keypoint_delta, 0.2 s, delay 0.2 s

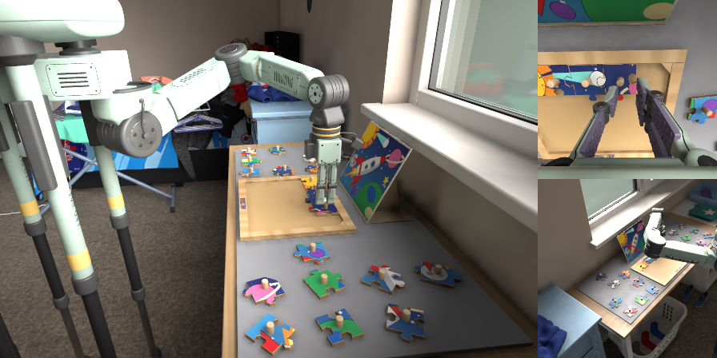R 124 383 768, 0 100 0, 7 0 -100, 26. Base. Camera 452, -1 41 91, 100 3 0

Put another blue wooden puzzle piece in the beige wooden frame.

R448490410501500501498500501 B500500500
